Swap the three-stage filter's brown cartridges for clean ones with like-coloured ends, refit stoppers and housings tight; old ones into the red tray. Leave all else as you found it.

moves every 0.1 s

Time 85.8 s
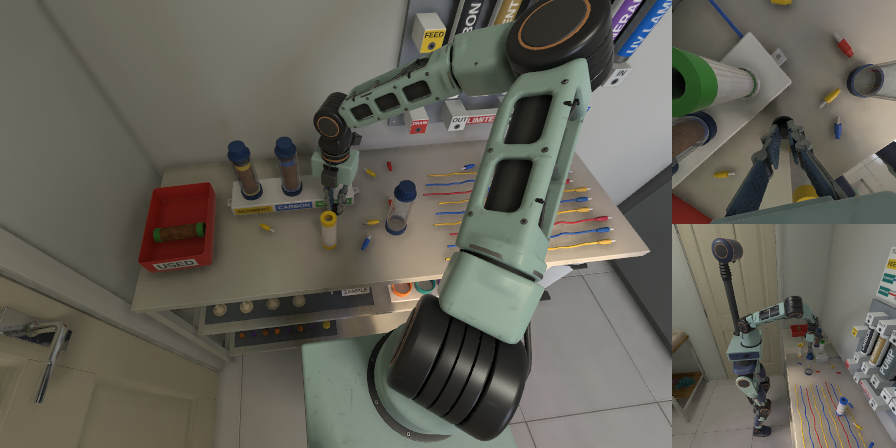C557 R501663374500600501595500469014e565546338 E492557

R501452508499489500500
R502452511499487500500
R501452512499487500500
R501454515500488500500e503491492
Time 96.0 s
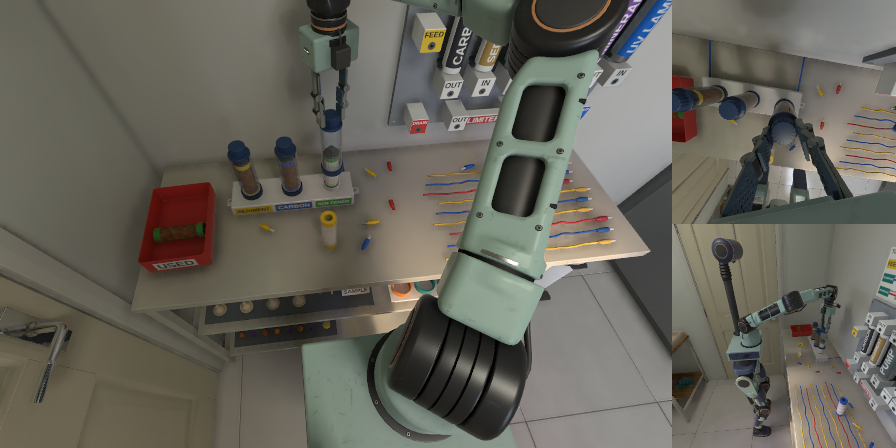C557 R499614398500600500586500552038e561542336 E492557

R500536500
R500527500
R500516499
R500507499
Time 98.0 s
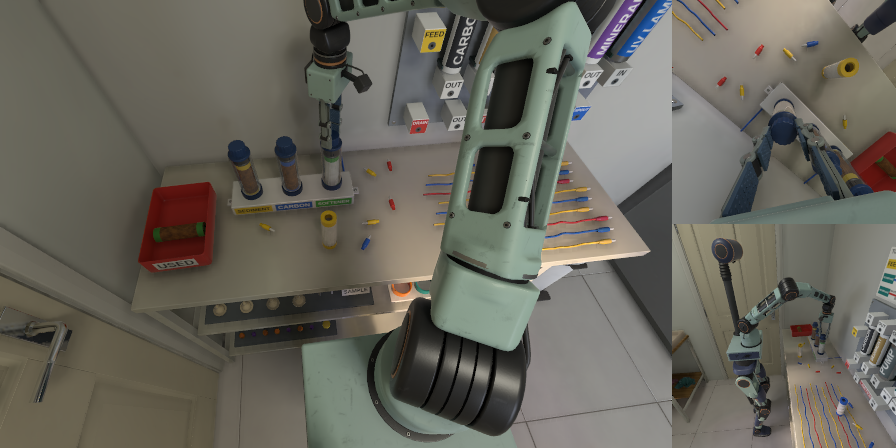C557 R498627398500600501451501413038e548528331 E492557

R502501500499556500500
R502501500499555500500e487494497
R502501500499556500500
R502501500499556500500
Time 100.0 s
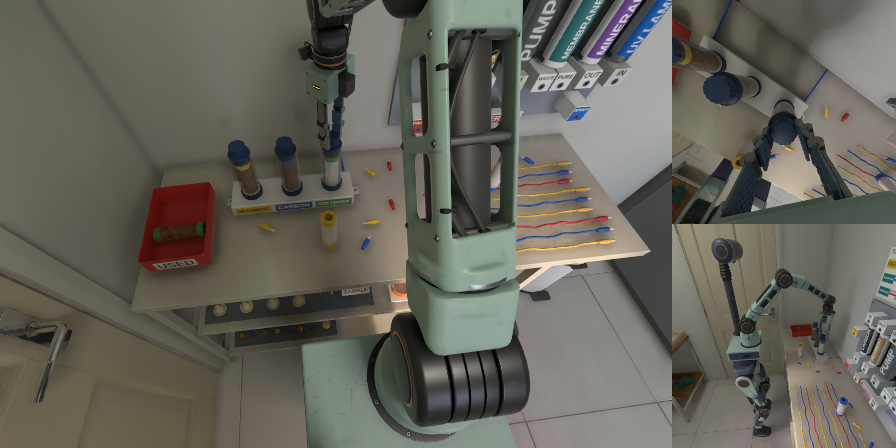C557 R498627398499600501557500582039e524519323 E492557

R501498501500479499500e508501502
R499499500499456500500
R499500500499446500500
R500500500500444500500
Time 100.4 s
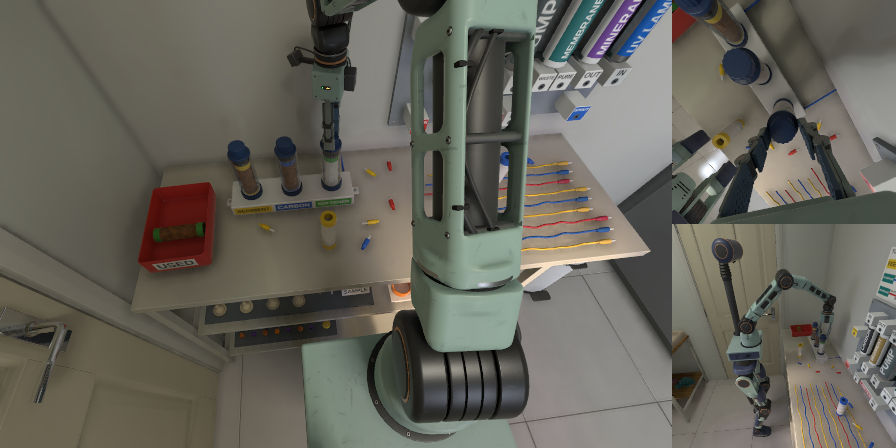C557 R499627398500600500508500600049e528520324 E492557

R500500500500445501500
R500500500500445501500
R500500500500445500500e516505505
R500500499500445500500
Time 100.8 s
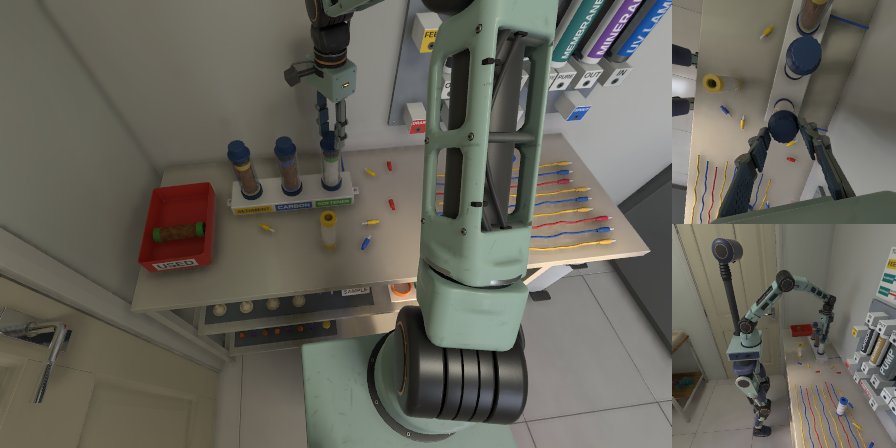C557 R499627398500600500431500573049e534521326 E492557

R500500500500445500500
R500500500500444500500
R500500500499445500500
R500500500499445501500e517509507
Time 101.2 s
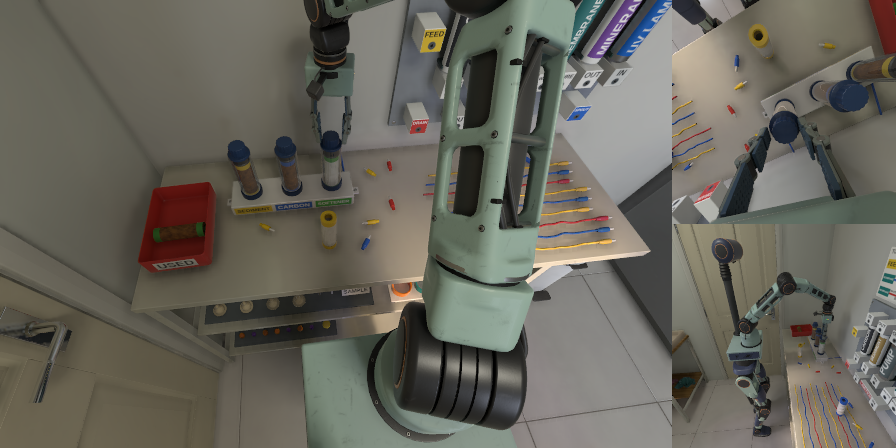C557 R499627398501600500400501497049e539523328 E492557

R500500500500445501500
R500500500500445500500
R499500500500445500500e515510506
R499501500500445500500
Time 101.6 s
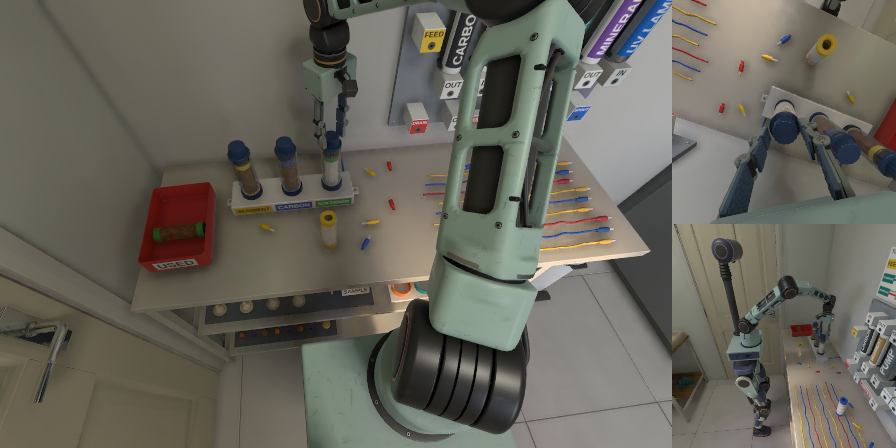C557 R499627398500600500435500424049e547527331 E492557

R501501500500445501500
R500500499500445501500
R500500500500444500500e514513506
R500500500500445500500
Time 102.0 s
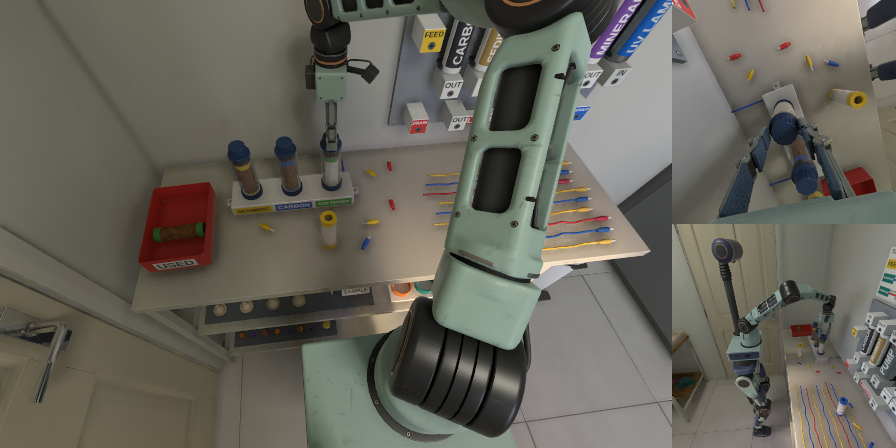C557 R499627398500600500512500401049e552532333 E492557

R499500500500445500500
R500500500500445500500
R500501500500445500500e512515507
R500500500500448500460
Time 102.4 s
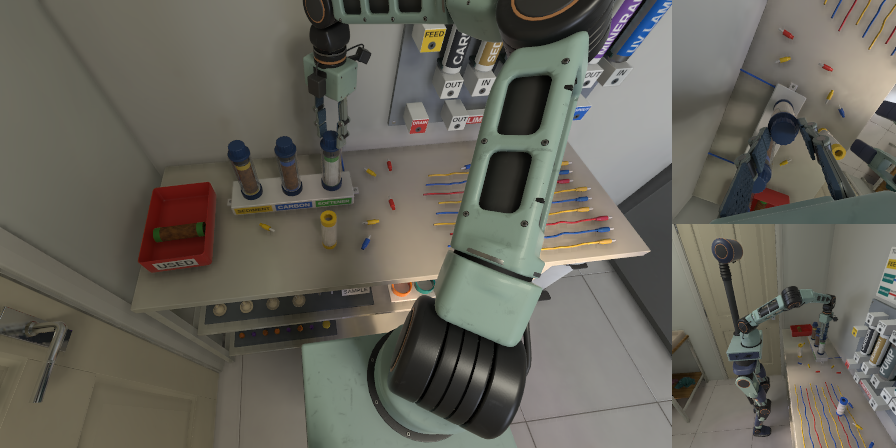C557 R499627398500600500582500442049e558538335 E492557

R500500500500465500460
R500500500500489500460
R501501499499520500461
R501501499499544500500e493491496
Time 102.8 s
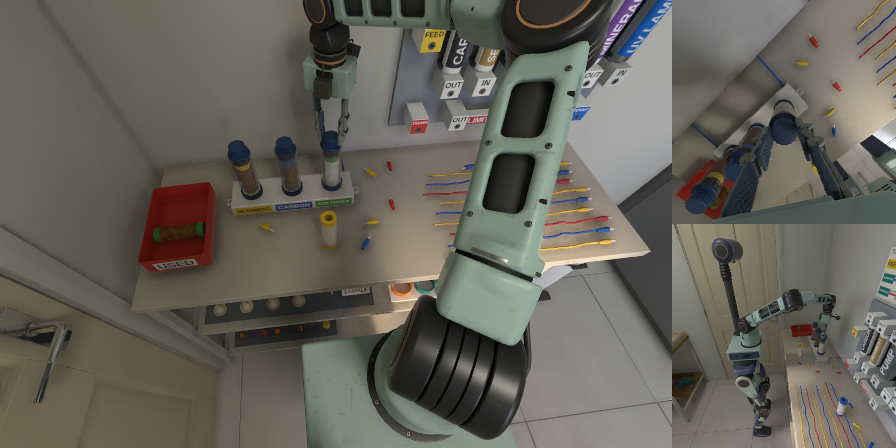C557 R498627398500600500591500458038e558539336 E492557

R501501499500554500500
R500501499500556499500
R500501499500556499500e488488495
R500501500500556499500
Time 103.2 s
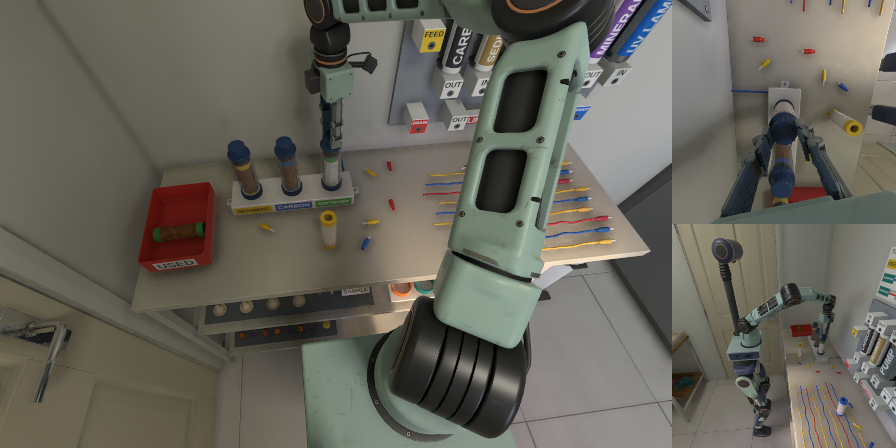C557 R498627398500600501541501409038e554533333 E492557

R500501500500556499500
R500501500499556499500
R500501501499555499500e487491496
R500501501500555500500
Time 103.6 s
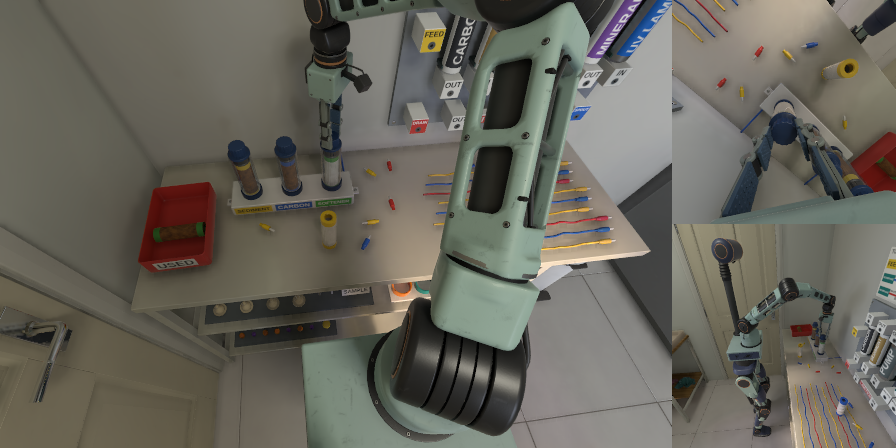C557 R499627398500600501459501409038e548528331 E492557

R500501501500556500500
R500501501500555500500
R501501502500556500500e487494496
R501501502499556500500
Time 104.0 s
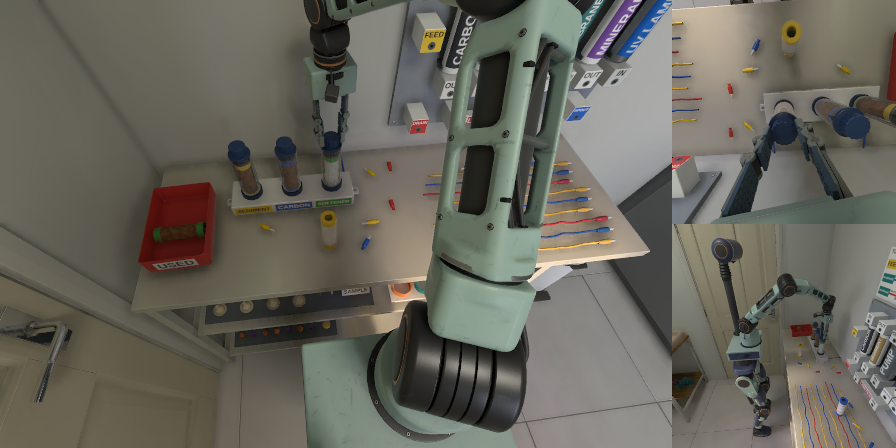C557 R498627398500600501405500469038e542524329 E492557

R501501502500555500500
R502501502500556499500
R502501502500555499500e487495496
R502501502500555499500
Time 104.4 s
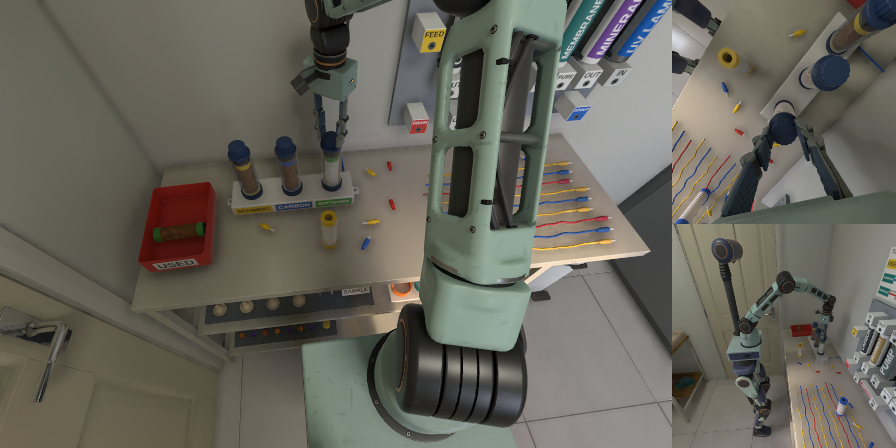C557 R498627398499600500418499558038e536522327 E492557

R502501502500556499500
R503501502500555499500
R503501501500555498500e486498497
R503501501499556498500
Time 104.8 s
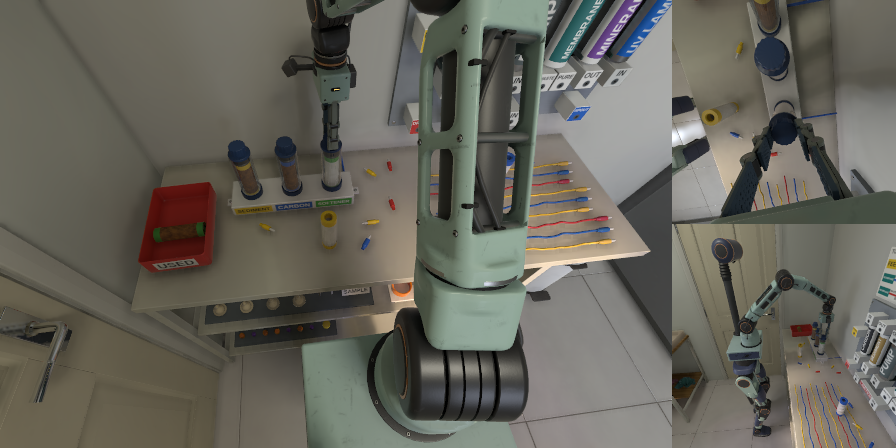C557 R498627398499600501488499599038e530520325 E492557

R503501501499556499500
R503501501499556499500
R503501500499555499500
R503501500499551499500e489500499
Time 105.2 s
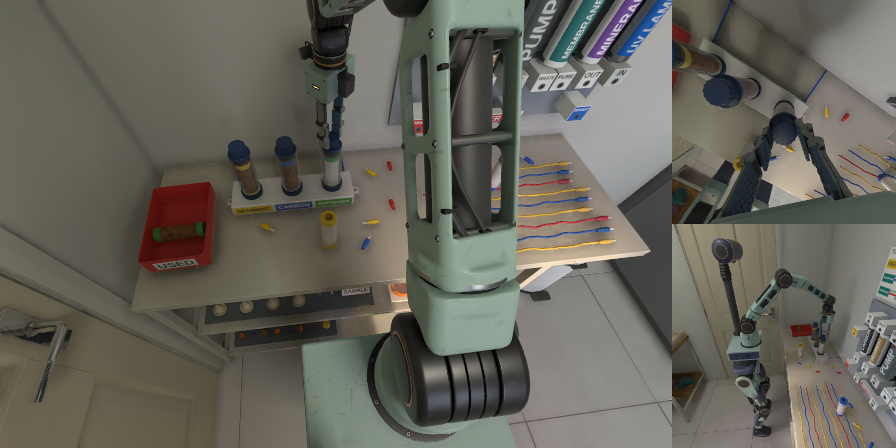C557 R498627398499600501566500575038e523519323 E492557

R503500500499533499500
hold
hold
hold
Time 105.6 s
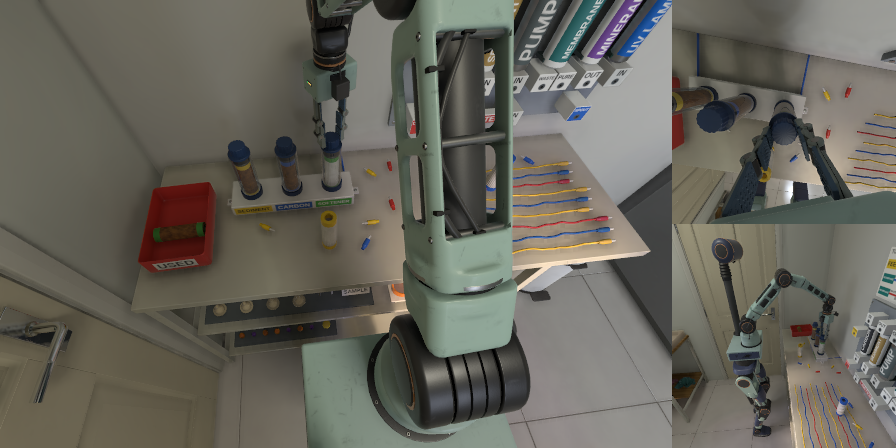C557 R498628398500600501585500553038e521519322 E492557

R503500500499502499511
R503500500499499499500
R502500500499479500500
R500500499499457500500
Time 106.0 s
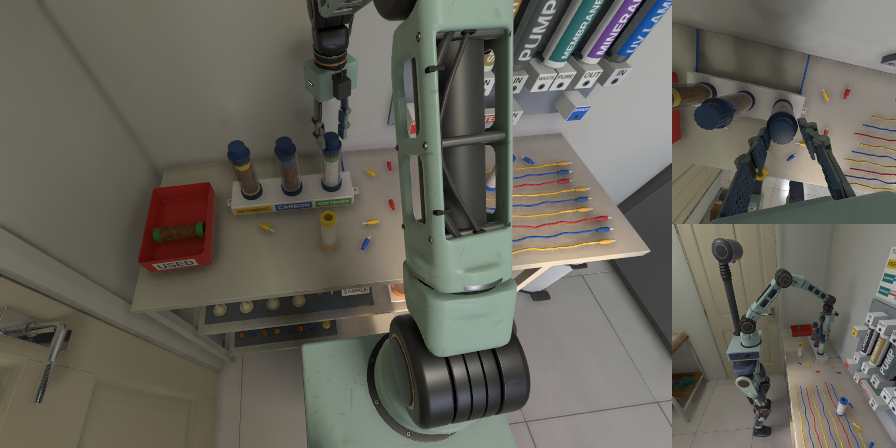C557 R499628398500600500579500562049e522519323 E492557

R500500500500446500500
R500500500500444500500
R500500500500445500500e516503505
R499501500500444501500
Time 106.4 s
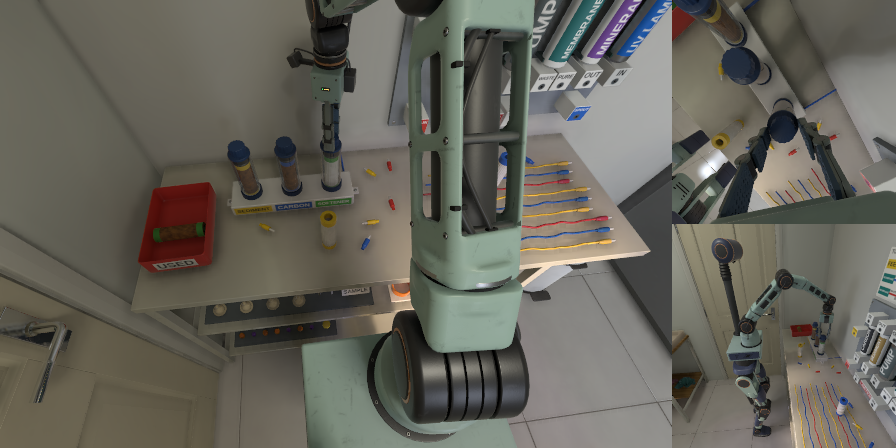C557 R499627398500600501508499600049e528520324 E492557

R500501500499444501500
R500500500499445500500
R500499500500445500500
R500500500500445501500e516505504
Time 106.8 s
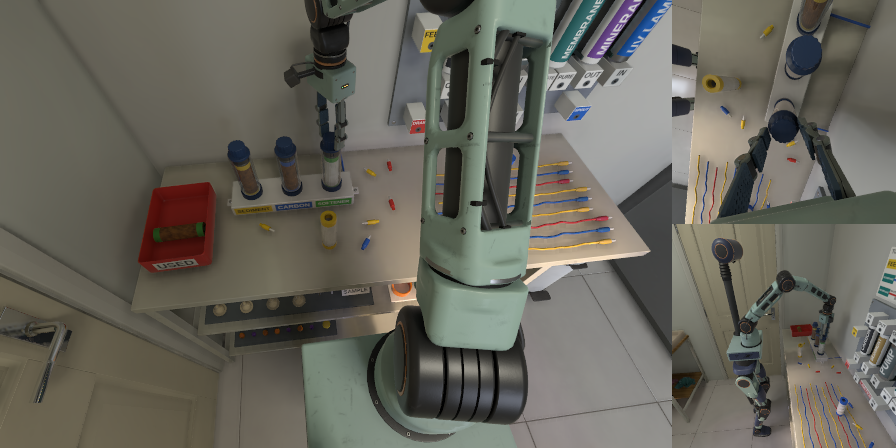C557 R499627398500600500431500573049e533521326 E492557

R500500500500445501500
R500500500500445500500
R500500499500445500500e515507505
R500501500500445500500
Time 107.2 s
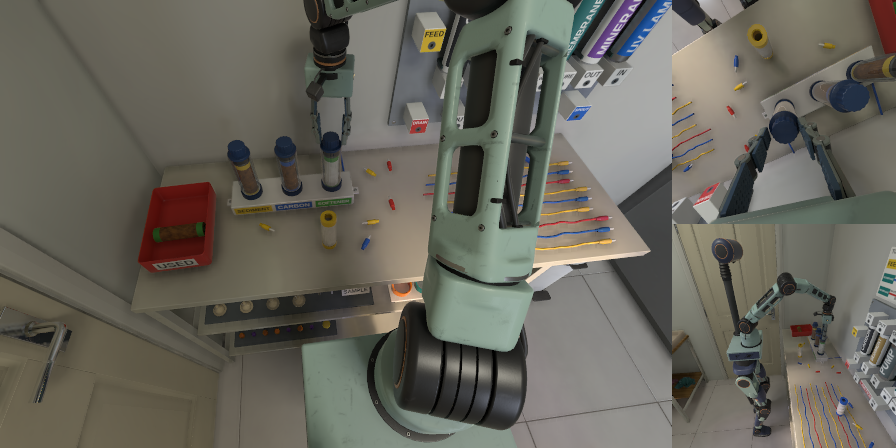C557 R499627398500600500400500498049e540524328 E492557

R500500500500445501500
R499500500500445501500
R500500500500444500500e516510507
R500501500500444500500
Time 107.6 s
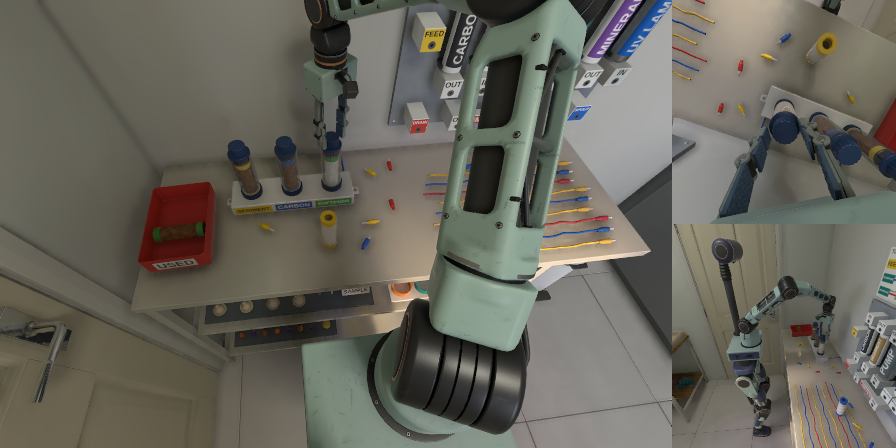C557 R499627398500600501427500432049e547527331 E492557

R500500500500445500500
R500500500500445500500
R500500500500444500500e514513507
R500501500500445500500
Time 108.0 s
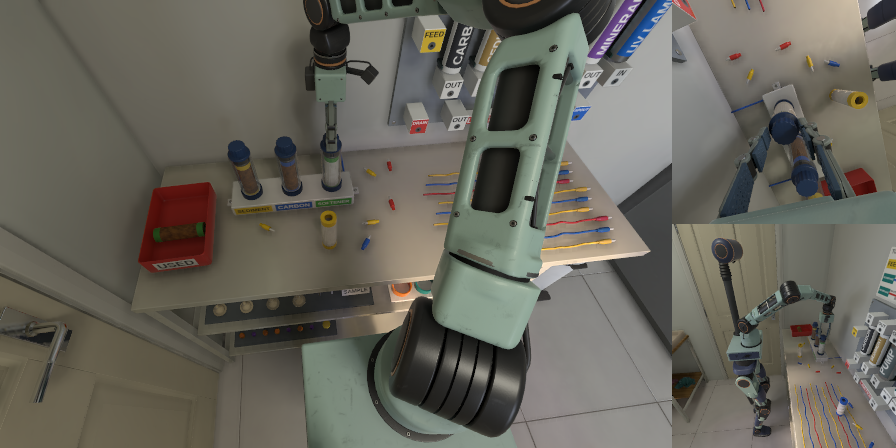C557 R499627398500600500513500401049e553533333 E492557

R500501500500445500500
R500500499500445500500e512514506
R500500500500444501500
R501500500500448501460
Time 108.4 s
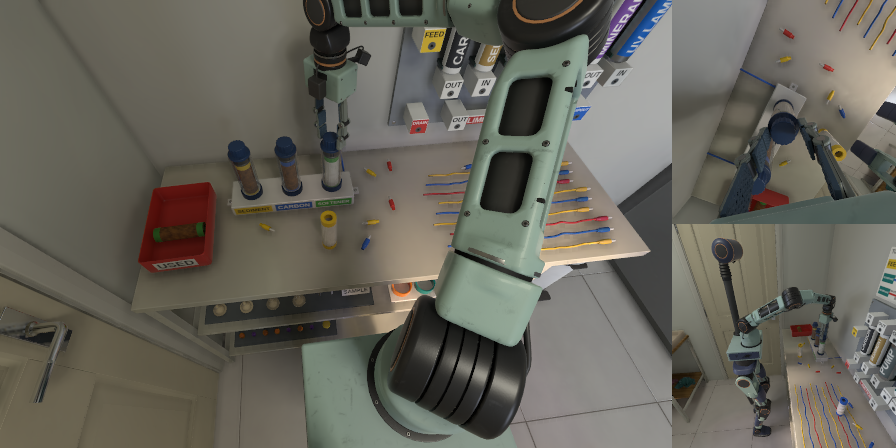C557 R499628398500600500582500443049e558538335 E492557

R500500500500466500460
R499500500500489500460
R500501499499519499460e497498500
R501501499499544499490
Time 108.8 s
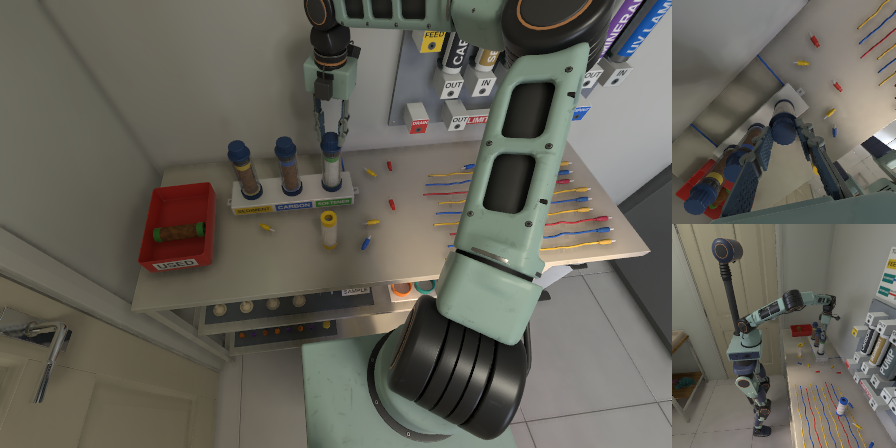C557 R499627398500600501594501466039e559540336 E492557

R501501499500555499490
R500501499500557499490
R500501499499556499500e488489495
R500501500499555500500
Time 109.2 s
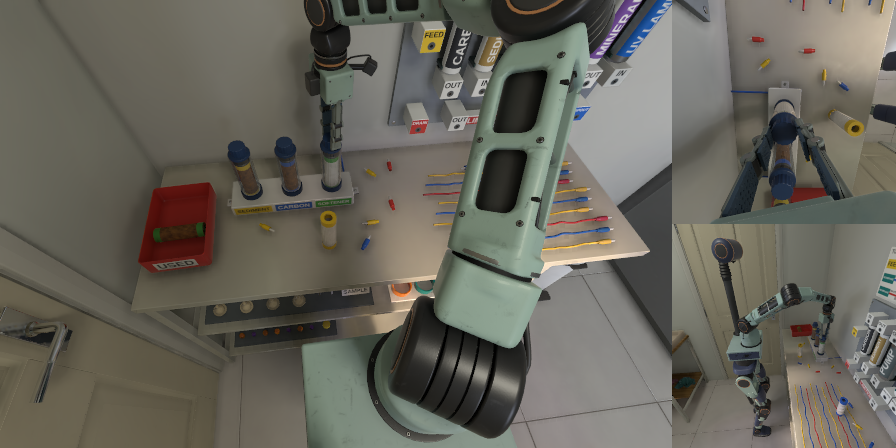C557 R499628398500600501531501405038e554534334 E492557

R500501500499555499500
R500501500499556499500
R500501501499556500500e487492496
R500501501499556500500
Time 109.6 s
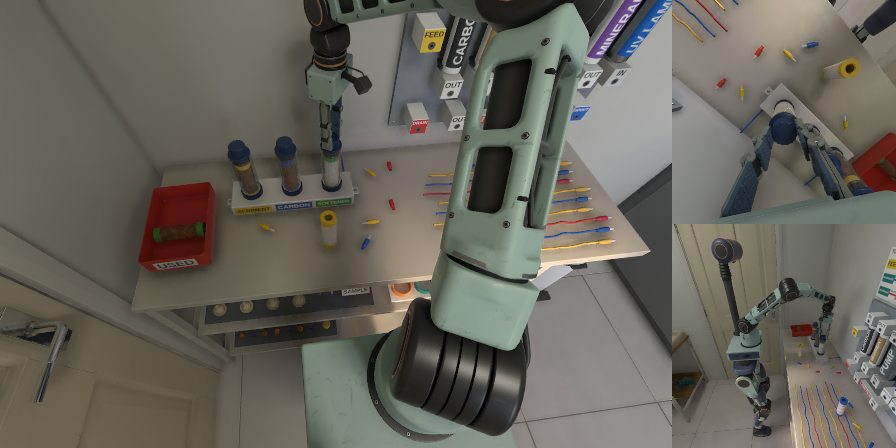C557 R499628398500600501460501409038e548528331 E492557

R500501501499555500500
R500501501499555500500
R501501502500556500500e488494497
R501501502500556500500
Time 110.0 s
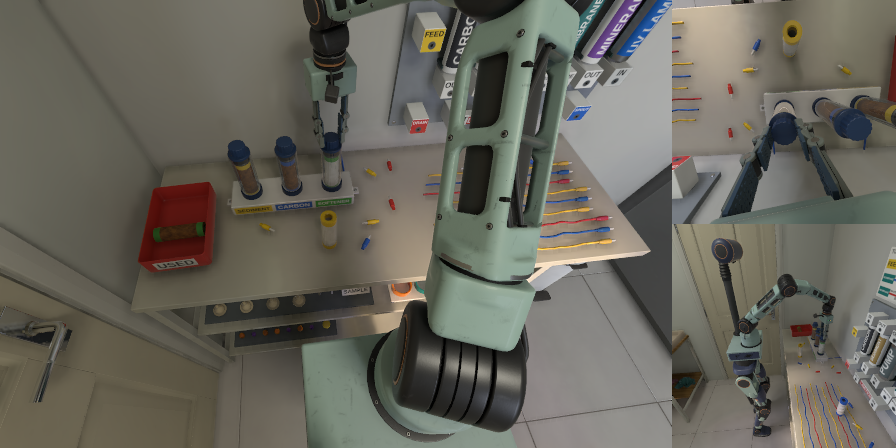C557 R498628398500600500405500468038e542525329 E492557

R501501502500556500500
R502501502500556500500
R502501502500556499500
R502501502500556499500e487496496
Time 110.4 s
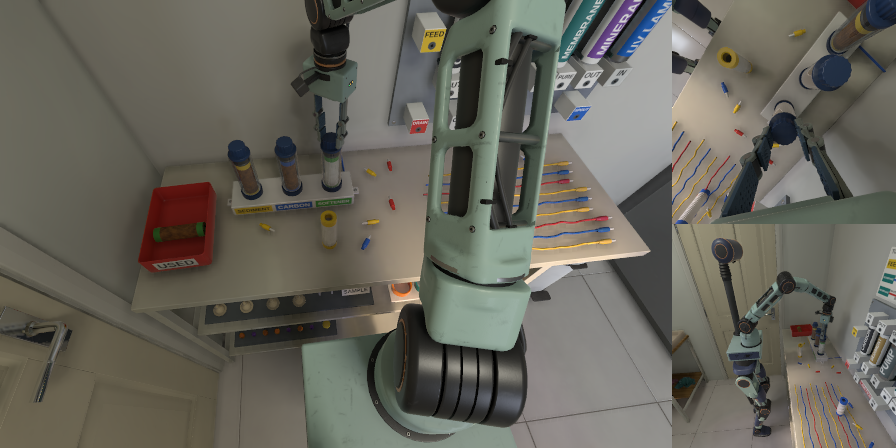C557 R498628398499600500413500549038e535522327 E492557

R502501502500556499500
R503501502500555498500
R503501501500555498500
R503501501500556498500e487497497
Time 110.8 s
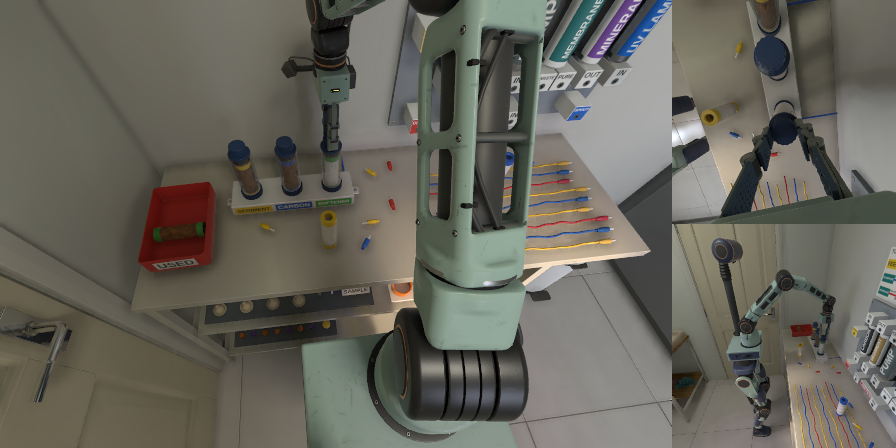C557 R498628398499600501488499599038e529520325 E492557

R503500501499556499500
R503500501499556499500
R502500500499557499500
R500500501500555499500
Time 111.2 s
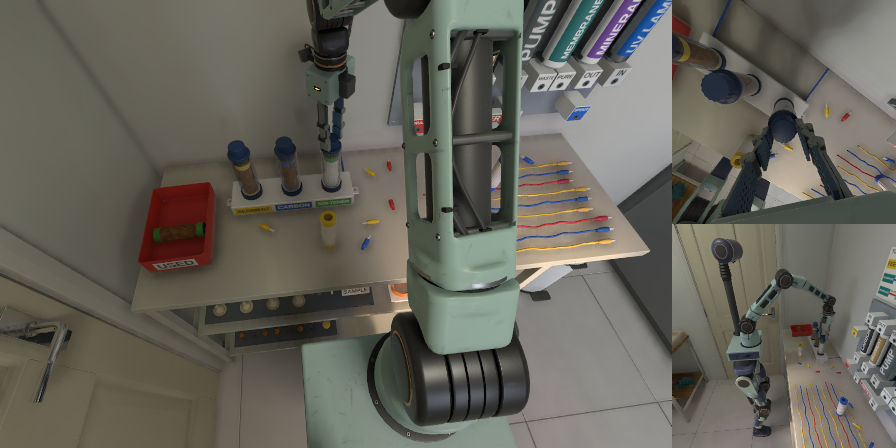C557 R499628398500600500564500577039e523520324 E492557

R500500503501536500500
R501501503501514500500
hold
hold
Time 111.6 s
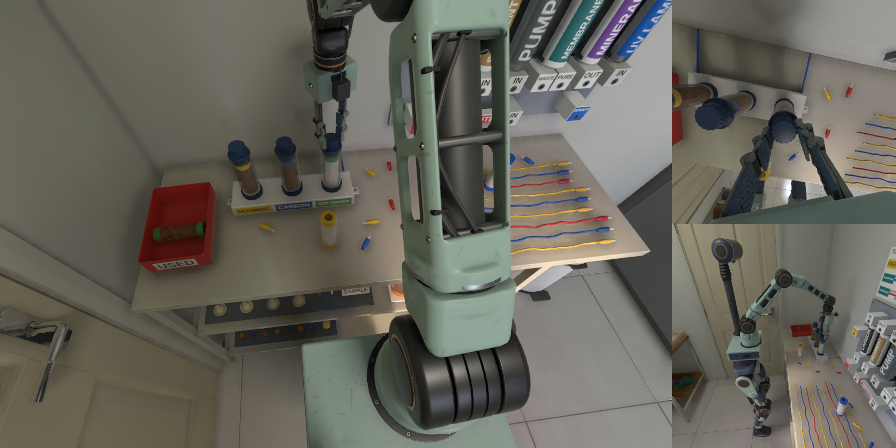C557 R498628398500600500584500555038e521519323 E492557

R501500502500502499526
hold
R501500502501502500500
R500501500
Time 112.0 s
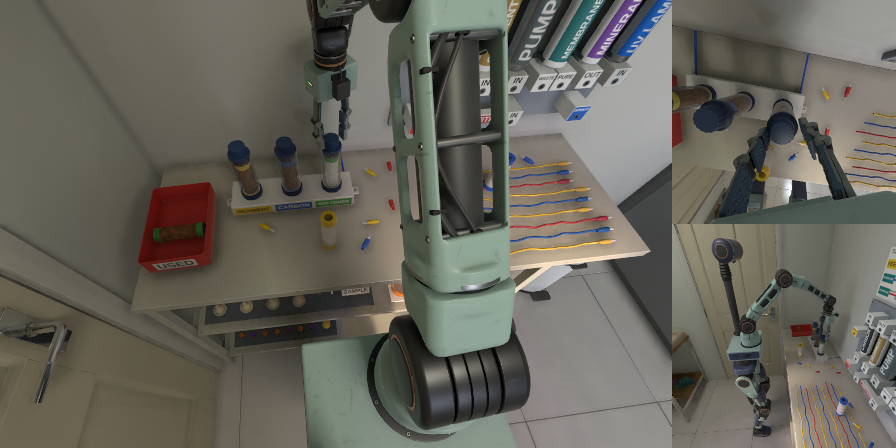C557 R499628398500600500585500553052e521519323 E492557

hold
hold
R496491499500498500500
R490475499500494500500
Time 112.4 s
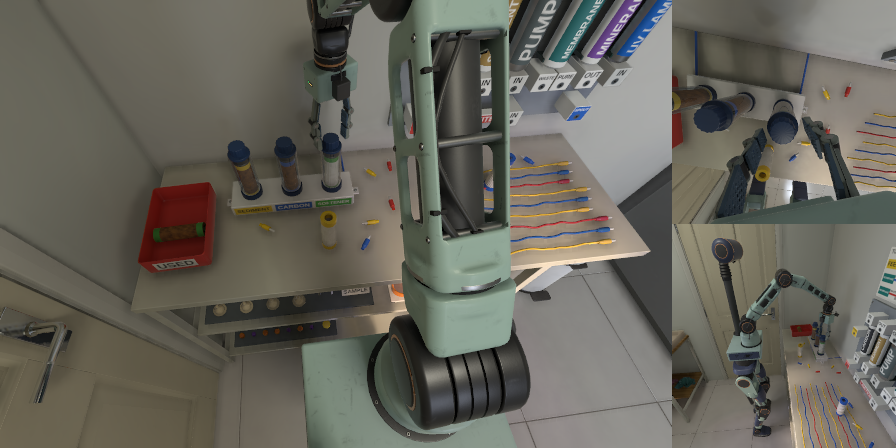C557 R498627398500600500584500554064e520519322 E492557

R480470499500490500500
R469480498500485500500e494501499
R461491497500482500500e491505503
R459496496499482499500e487506504
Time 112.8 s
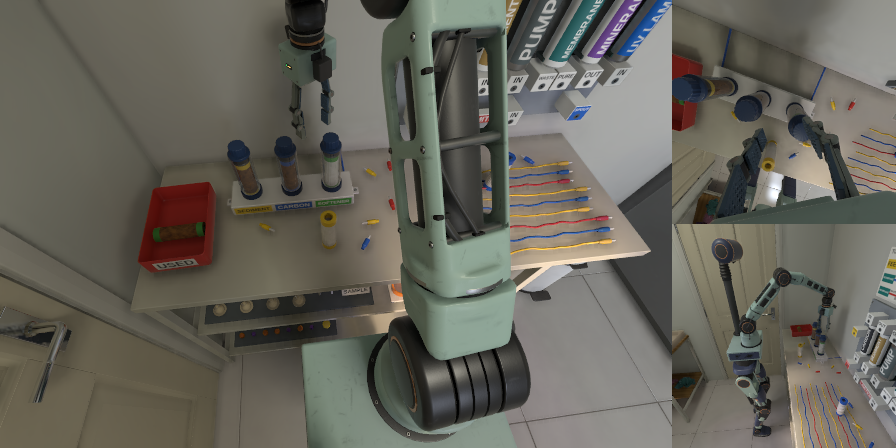C557 R486617397500600501572500570064e518518321 E492557

R460501494500482500500e486507505
R463509493500482500500e487507505
R473511493500486500500
R487506497500493501500
